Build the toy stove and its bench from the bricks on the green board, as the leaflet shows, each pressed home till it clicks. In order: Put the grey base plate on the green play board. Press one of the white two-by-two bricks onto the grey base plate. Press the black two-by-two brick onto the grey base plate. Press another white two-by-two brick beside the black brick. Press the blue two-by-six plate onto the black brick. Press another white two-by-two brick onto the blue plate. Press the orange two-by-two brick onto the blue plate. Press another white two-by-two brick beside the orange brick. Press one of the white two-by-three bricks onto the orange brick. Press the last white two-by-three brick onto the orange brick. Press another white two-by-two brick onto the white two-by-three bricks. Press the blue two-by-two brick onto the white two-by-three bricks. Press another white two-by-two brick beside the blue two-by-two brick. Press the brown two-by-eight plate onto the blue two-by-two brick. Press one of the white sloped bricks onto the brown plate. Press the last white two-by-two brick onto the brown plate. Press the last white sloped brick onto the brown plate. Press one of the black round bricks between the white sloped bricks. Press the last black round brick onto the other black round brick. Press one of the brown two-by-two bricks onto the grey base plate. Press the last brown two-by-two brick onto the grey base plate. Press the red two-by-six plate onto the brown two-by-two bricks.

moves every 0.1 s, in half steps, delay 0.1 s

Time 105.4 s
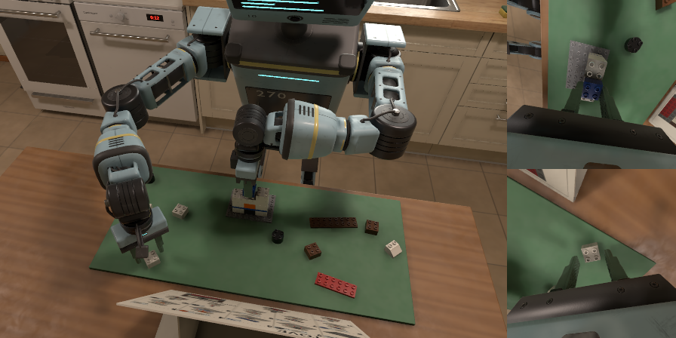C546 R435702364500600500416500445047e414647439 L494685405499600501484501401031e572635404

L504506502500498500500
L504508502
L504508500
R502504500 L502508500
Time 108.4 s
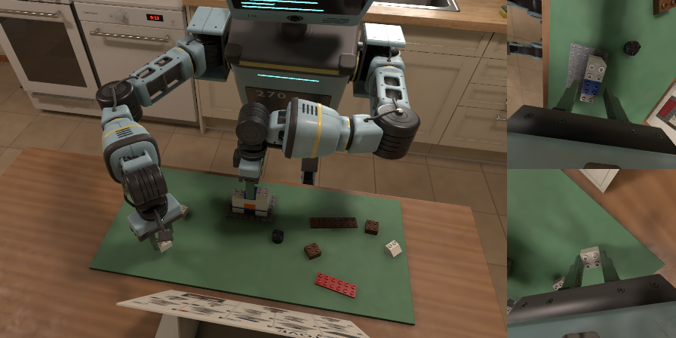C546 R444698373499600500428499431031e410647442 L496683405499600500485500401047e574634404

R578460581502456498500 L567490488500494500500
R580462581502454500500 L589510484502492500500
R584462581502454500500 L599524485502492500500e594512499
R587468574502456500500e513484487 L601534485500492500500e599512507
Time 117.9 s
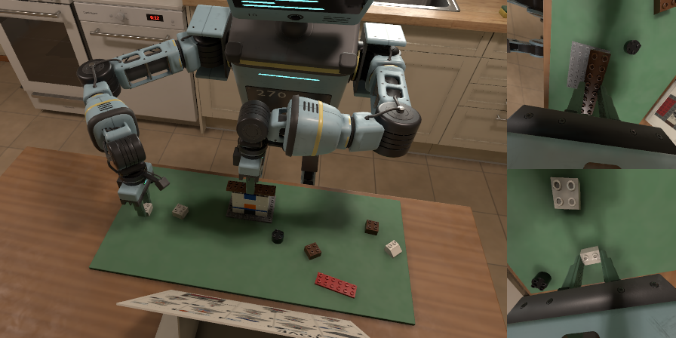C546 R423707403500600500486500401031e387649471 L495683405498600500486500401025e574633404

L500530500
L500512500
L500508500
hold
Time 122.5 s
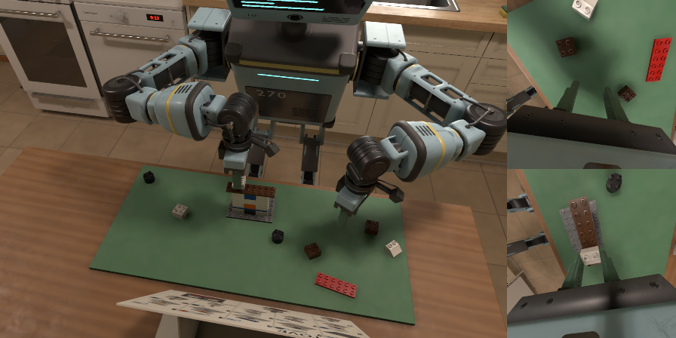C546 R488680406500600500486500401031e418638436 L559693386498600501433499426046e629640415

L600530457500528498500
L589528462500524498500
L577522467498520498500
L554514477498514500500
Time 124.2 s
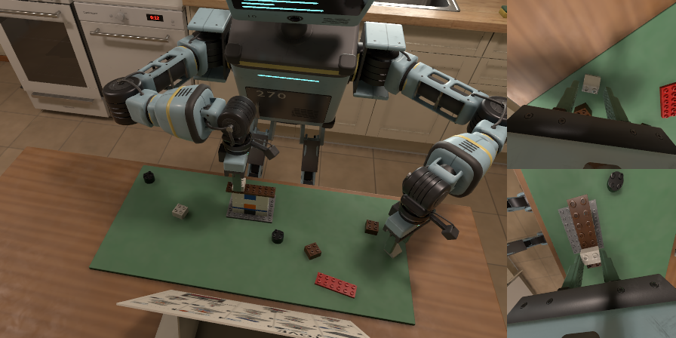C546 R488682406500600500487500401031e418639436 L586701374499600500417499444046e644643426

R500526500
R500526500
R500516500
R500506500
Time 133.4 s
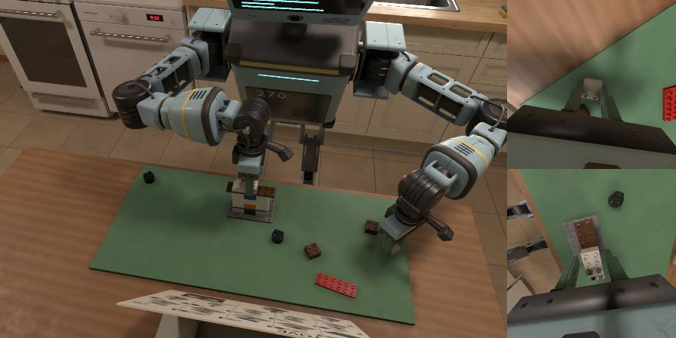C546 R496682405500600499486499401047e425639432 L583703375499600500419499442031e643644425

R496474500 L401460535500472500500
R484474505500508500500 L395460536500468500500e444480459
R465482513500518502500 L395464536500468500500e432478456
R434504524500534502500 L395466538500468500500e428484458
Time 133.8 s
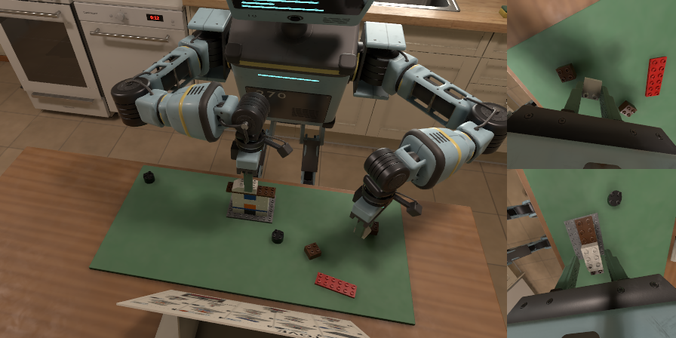C546 R495678405500600500484500401047e424637433 L563694382499600500432500426031e633641417

R407524533500552500500 L395466538502466500500e422486461
R391536540500564500500 L393464536500466502500e416476466
R387538543500568500500 L393466536500466500500
R389538540500572500500 L395468536500466500500
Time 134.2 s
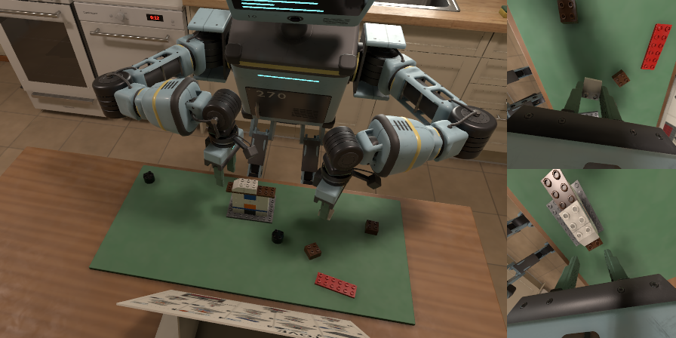C546 R476682412499600500450500413047e407639444 L540686390499600501452500412031e615637408

R389538540500574500500 L393470538500468500500
R389538540500574500500 L393470538500470502500
R391538540500572500500e438506610 L399474535500474502500
R391538540500570500500e450500611 L422486527500482500500
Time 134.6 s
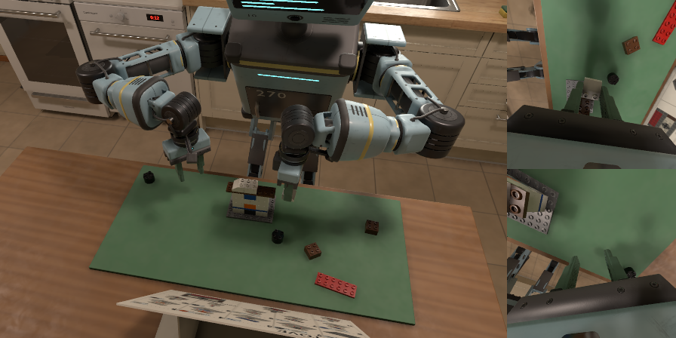C546 R452690421500600500412500453047e390644466 L516679399499600501475501403031e594632404

R393534540500566500500 L450498519500488500500
R403532535500558500500 L475506508
R418528530500544500500 L494510501
R442520521502528500500 L502508498
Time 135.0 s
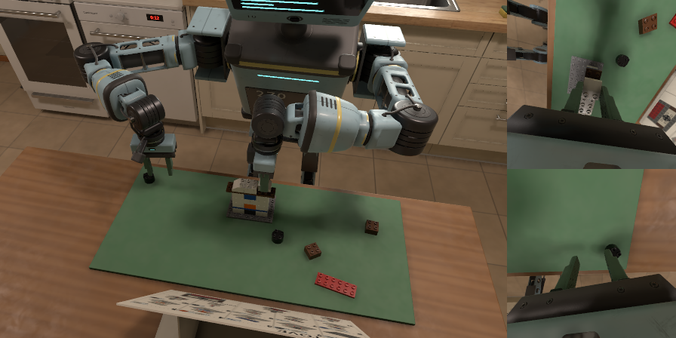C546 R429698429500600500400500501047e381644490 L504678403499600501485501401031e581631404

R463512513500516502500
R482506506500506502500
hold
L500500500
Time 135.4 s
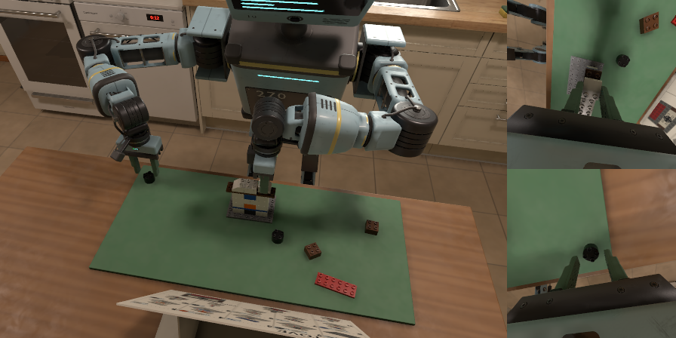C546 R420701433500600500401500516047e379644498 L504679403499600501485501401031e582632404

hold
hold
L496502502
L494506503
L494508503
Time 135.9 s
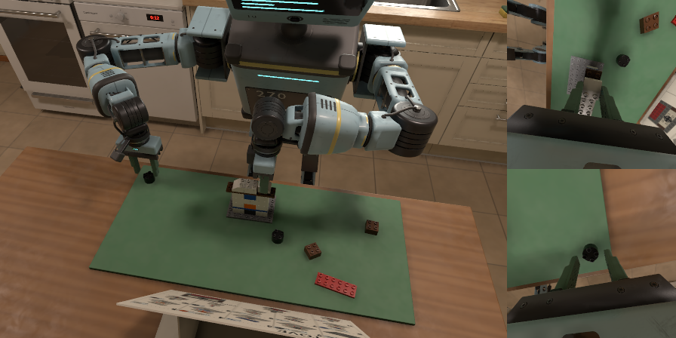C546 R420701432500600501401500516047e379644498 L504679403499600501485501401031e581632404

L496508500
R502502500 L500508500
R504506500500500498500 L500508500e500498500
R502512500 L500512500e498500500
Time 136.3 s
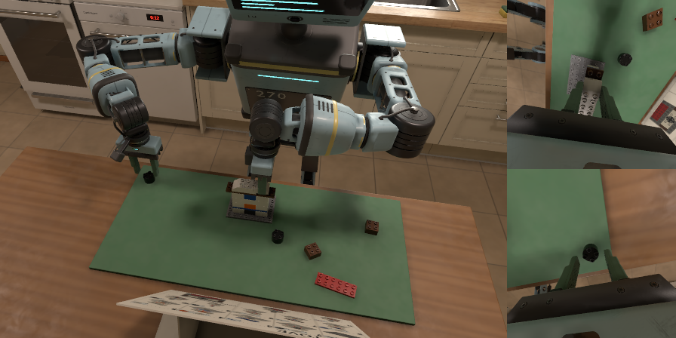C546 R420702432500600501401500516047e379644498 L503681404499600501485501401031e581633404

R500514500 L500518500e502504500
R500516498 L500526500e504510500
R500518500 L500526500e498518498
R500514498 L500516500e500512498
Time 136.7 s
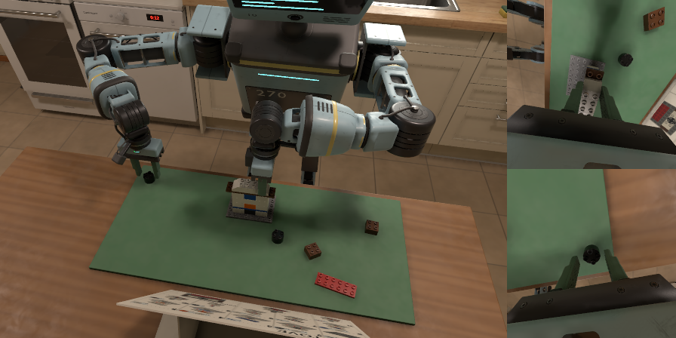C546 R420704433500600501401500516047e379644498 L503682404499600501485500401031e581632404

R500512498 L500506500e500500500
R500504496 L500502500e498500500
Le500502500
R500502502
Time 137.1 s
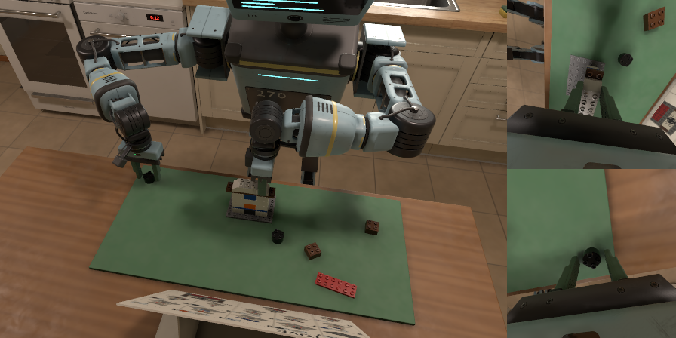C546 R420707432501600500401500516047e379645498 L503682404499600501485501401031e581632404

R500500500500500500469
hold
hold
hold
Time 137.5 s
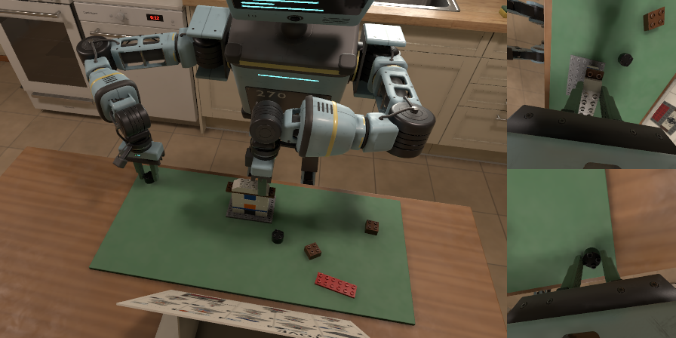C546 R420707432501600500401500516032e379645498 L503682404499600501485501401031e581632404

hold
hold
R502480500500496500500 L500502500500500500516
R508460497500492500500
R525440490500486500500
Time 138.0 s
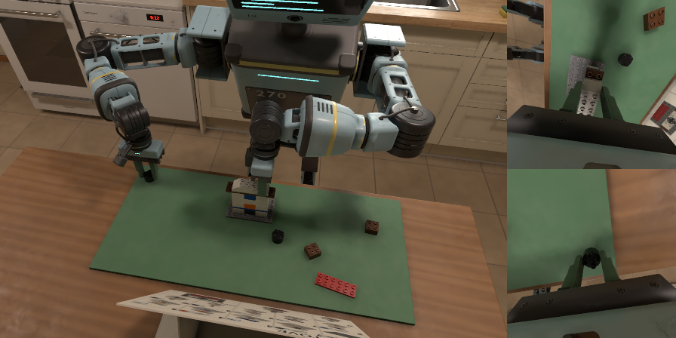C546 R421704432501600500401500514031e379645498 L503682404499600500485500401042e581632404

R548430481500480500500 L500498500
R576430473500474500500 L502488500
R597436465500470500500e527486397 L506478499
R609448460500468500500e538480386 L530482495500500498500
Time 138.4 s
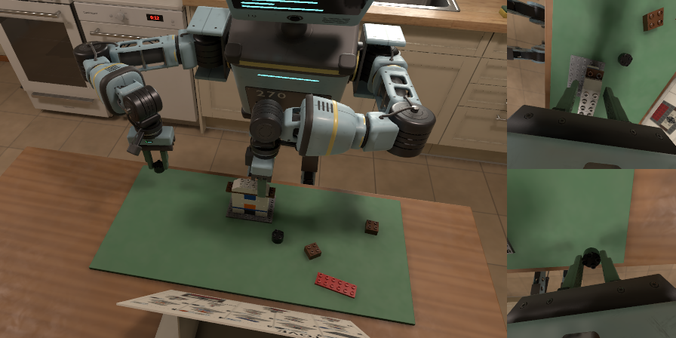C546 R433689428500600500400500497031e381643488 L503681404499600501485501401047e581632404

R615456457500468500500 L559496488499502494500
R619464457500466500500 L591512484499504492500
R617468457500466500500 L611526482499504490500
R617470457500468500500e585480396 L621534479499504488500
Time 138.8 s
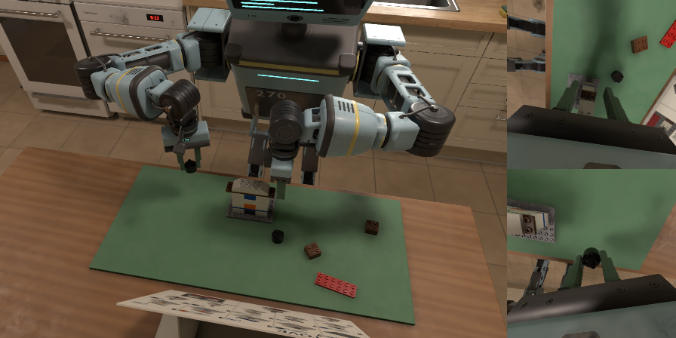C546 R455681420500600500403500475031e392639462 L515680402503600500483501401047e591631404

R619474457500468498500e592480405 L623538479497506486500
R620476455500470498500e599480415 L621538479497506484500
R615480457500472498500e602482426 L621538479497506484500
R591490467500480500500 L619538479497506486500
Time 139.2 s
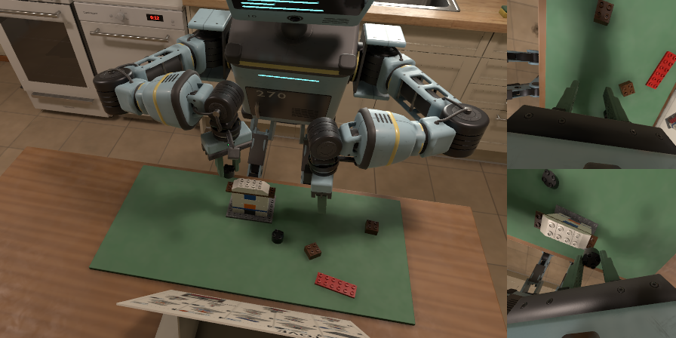C546 R481675410500600501412500452031e412635440 L542688397512599498480500402047e612635407

R564500478498488500500 L617540481499504486500
R531508487 L605536482499504488500
R508512495500498498500 L587530486497504492500e557506535
L559520490497502494500
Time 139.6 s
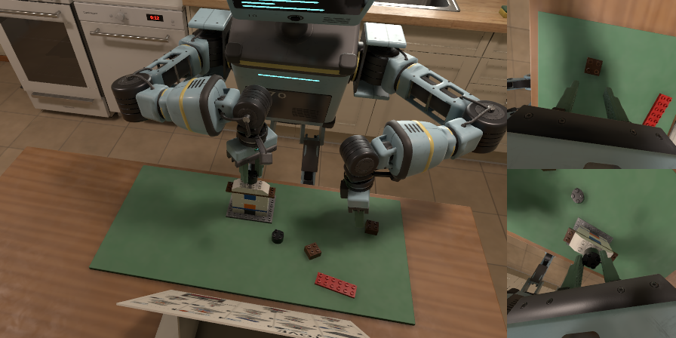C546 R496674405500600501418500443031e426634432 L569698392522597495476500403047e630638415

L537512493
L518508496500500498500
L506502497
hold
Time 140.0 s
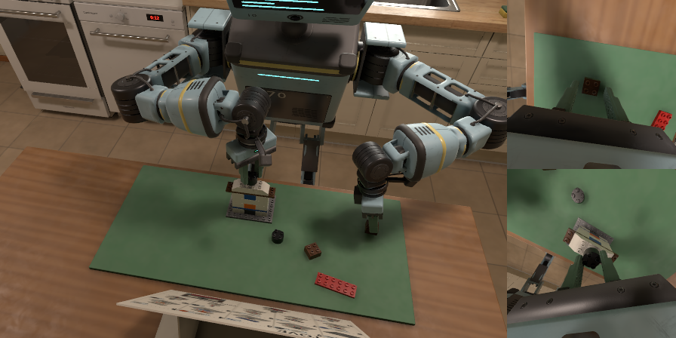C546 R496675405500600501418501443031e425635432 L577700390524597494475500403047e636639419

hold
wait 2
R500504500
R500508500
R500510500
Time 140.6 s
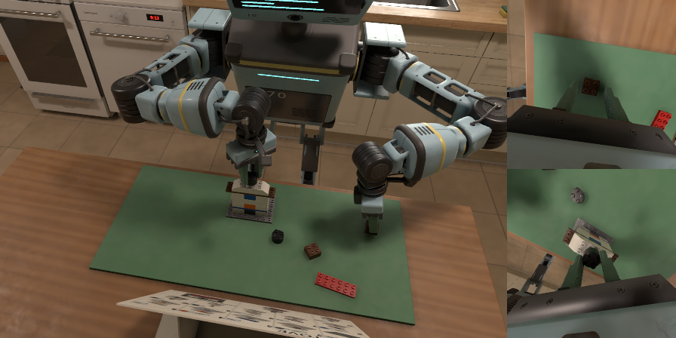C546 R496675405500600501418501443031e425635432 L576700390524597494475500403047e636639419

R498508500
R498506500
R500506500
R502512500
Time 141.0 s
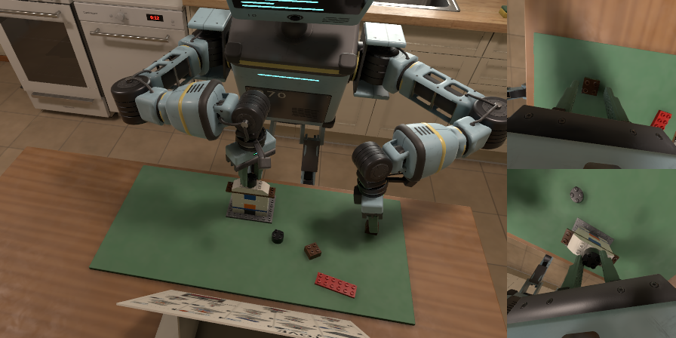C546 R496677405500600501418501443031e425636432 L576700390524597494475500403047e636639419

R500520502
R500526502
R500526500
R500516500
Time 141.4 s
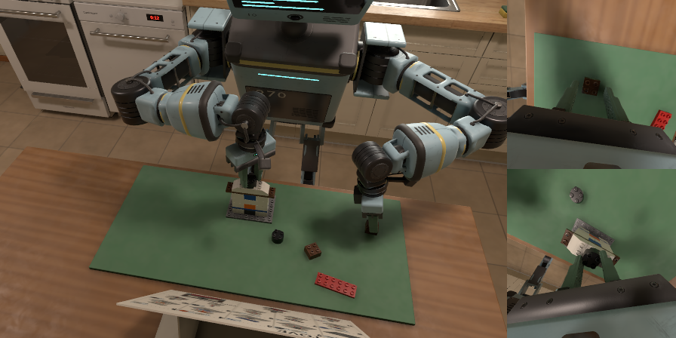C546 R496678405500600500418500443031e425637432 L576700391524597494475500403047e636639419

R500506500
R500504502
hold
hold
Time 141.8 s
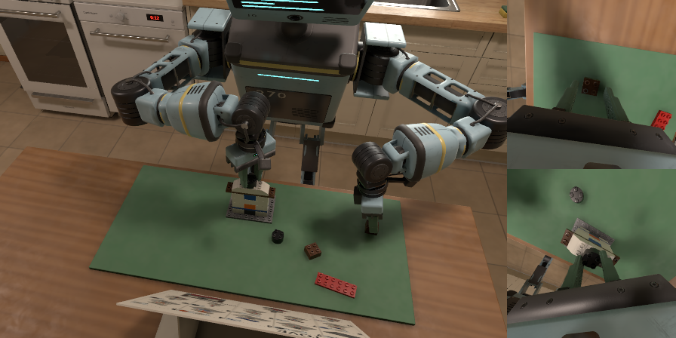C546 R496678405500600501418501443031e425637432 L576700390524597494475500403047e636639419

R500500500500500500500
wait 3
R500500500500500500515
hold
hold
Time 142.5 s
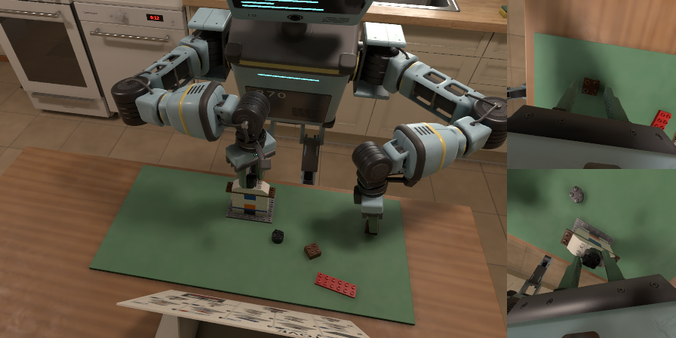C546 R496678405500600501418500443046e425637432 L576700390524597494475500403047e636639419

hold
hold
R500490500
R502478498
R511482489500508500500
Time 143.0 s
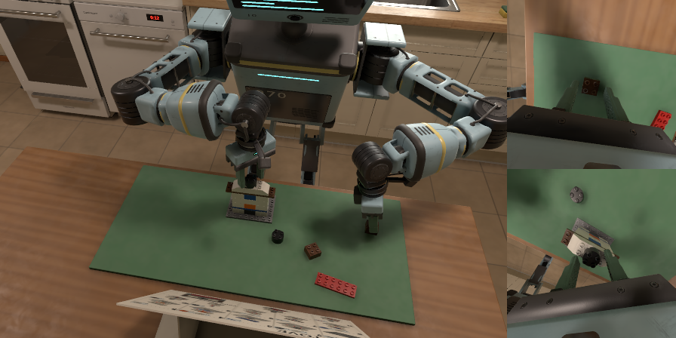C546 R496677404500600500418500443046e425636432 L576700390524597494475500403047e636639419

R522498474500516500500
R538526452500534500500
R552552437500554500500
R556570433500564500500
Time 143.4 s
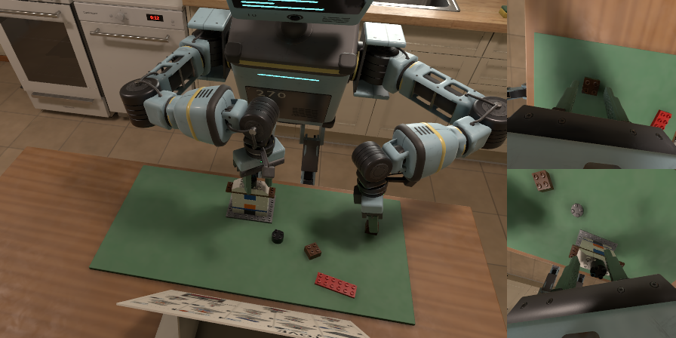C546 R502679397500600501408500460046e431636430 L576700390524597494475500403047e636639419

R554578435500566500500
R541576446498558500500e561530484
R529570461498546500500
R516554478498530500500
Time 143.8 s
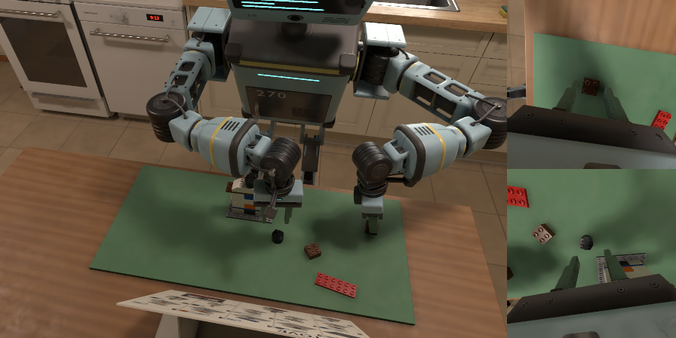C546 R512695384500600501400500504046e446643425 L576700390524597494475500403047e636639419

R507536491498516500500
R504518498
hold
hold
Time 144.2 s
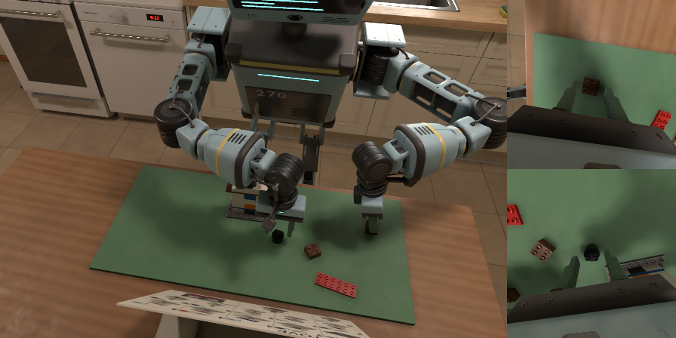C546 R514702382500600500401500515046e450647425 L576700390524597494475500403047e636639419

R498512500
R498524500
R500526500
R500520500
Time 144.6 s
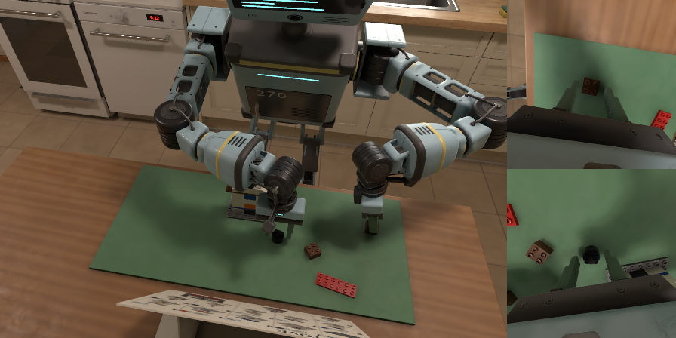C546 R514705383500600500401500515046e449649425 L576700390524597494475500403047e636639419

R500512500
R500504500
hold
R500500500500500500470
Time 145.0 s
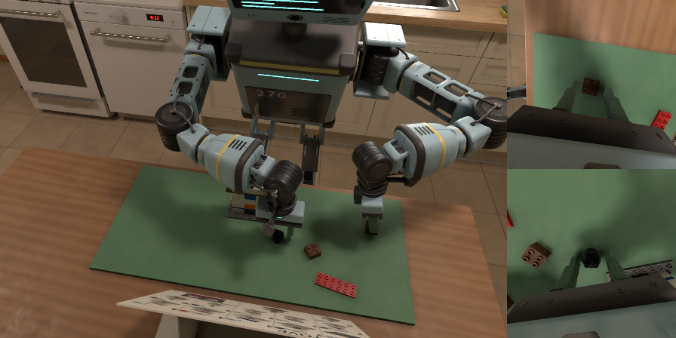C546 R514707382500600500401500515046e449650425 L576700390524597494475500403047e636639419

hold
hold
hold
hold
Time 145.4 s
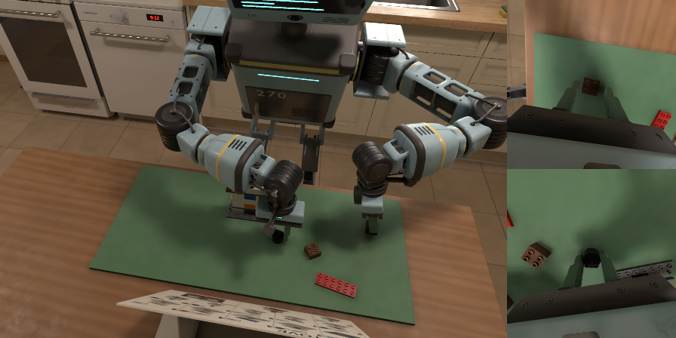C546 R514707382500600500401500515031e449650425 L576700390524597494475500403047e636639419

hold
R500480500
R500454502500498500500
R497428506500492500500e490456499
R491412511500488500500
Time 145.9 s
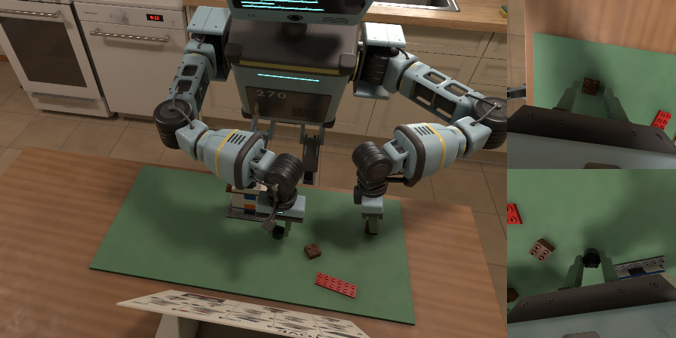C546 R514700383500600500401500514031e449648425 L576700390524597494475500403047e636639419

R482400522500484500500
R471400535502482500500
R460408548502482500500
R451420559500482500500e442454519
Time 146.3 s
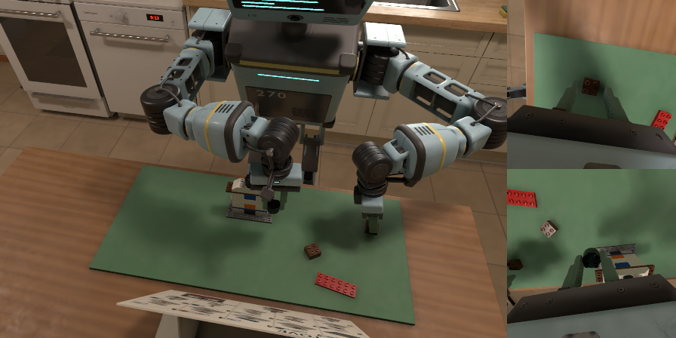C546 R510681387500600500400500503031e443637426 L576700390524597494475500403047e636639419

R446438567500482500500e430446529
R446458567502486502500e433458530
R460486548502490502500e454486524
R478506526e473502511
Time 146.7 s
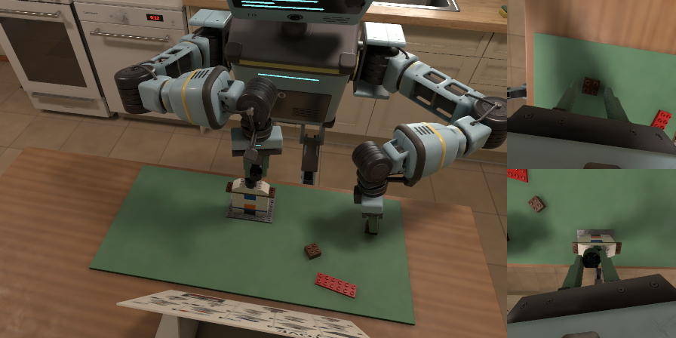C546 R499667401500600499400500490031e429628431 L576700390524597494475500403047e636639419

R491520511502498500500e486510505
R498520504
R500514500
hold
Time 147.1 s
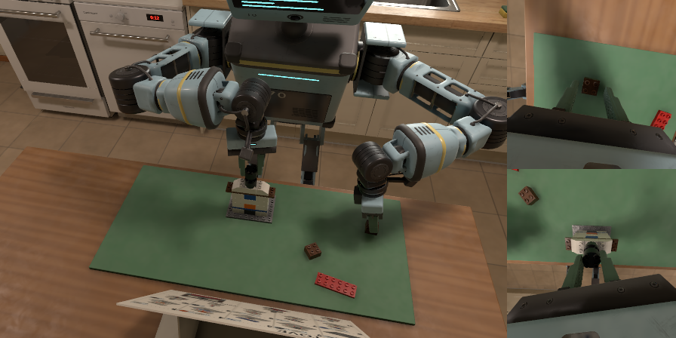C546 R496670405500600500401500488031e425629433 L576700390524597494475500403047e636639419

hold
hold
R500504500
R500506500
R500508500
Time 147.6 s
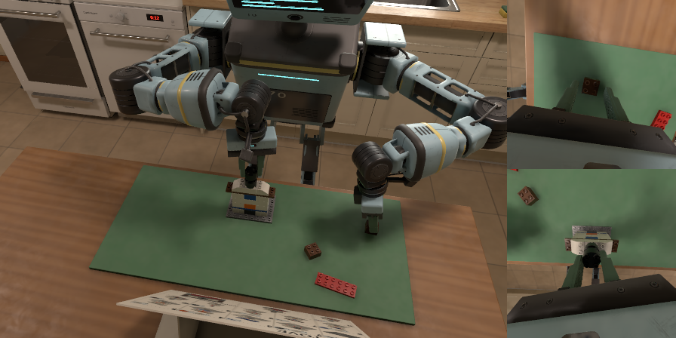C546 R496671405500600500401500488031e425629433 L576700390524597494475500403047e636639419

R500508500
R500508500 L500504500
R500506500 L500508500
R500512500 L500512500
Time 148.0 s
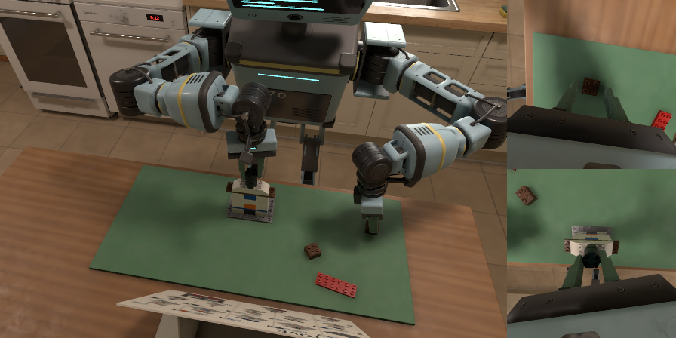C546 R496673405500600500401500488031e425630433 L576701390524597494475500403047e636639419

R500520500 L500514500
R500526500 L500516500
R500526500 L500518500
R500516500 L500516498
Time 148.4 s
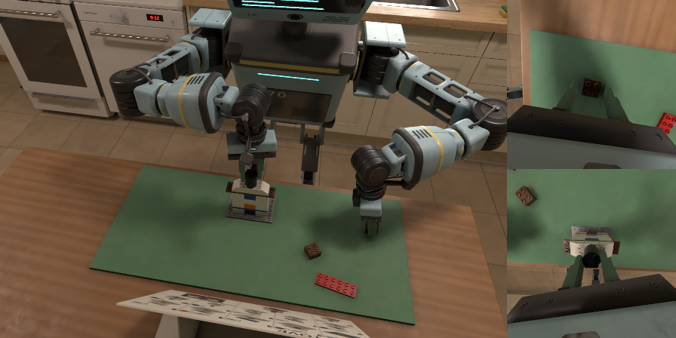C546 R496673405500600500401500488031e425631433 L576704391524597494475500403047e636640419

R500506500 L500512498
R500504500 L500508498
hold
hold
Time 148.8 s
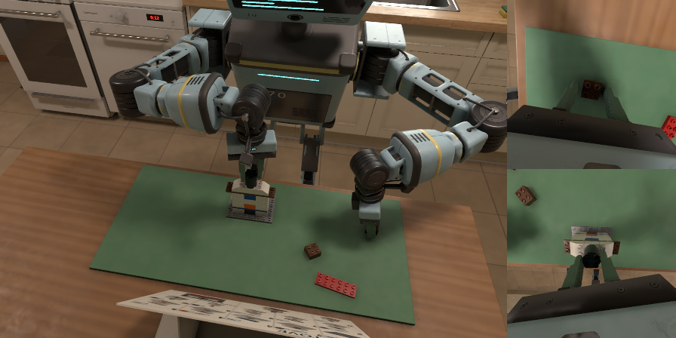C546 R496674404500600500401500488031e425631433 L576706390524597494475500403047e635641419

L500498500500500500469
hold
hold
hold
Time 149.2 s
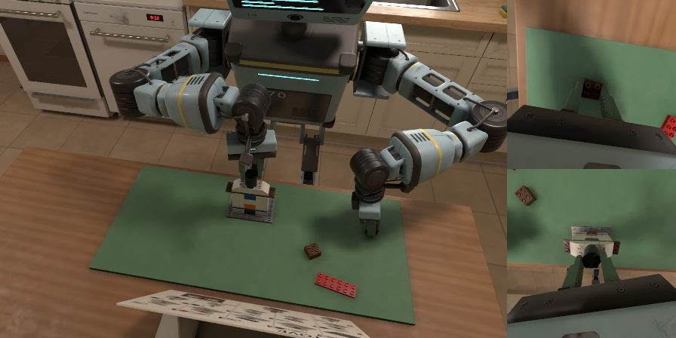C546 R496674405500600500401500488031e425631433 L576706391524597494475500403031e635641419

hold
hold
R500500500500500500500
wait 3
R500500500500500500516 L500494500500504500500
L494486503500510500500
L471480515500520500500
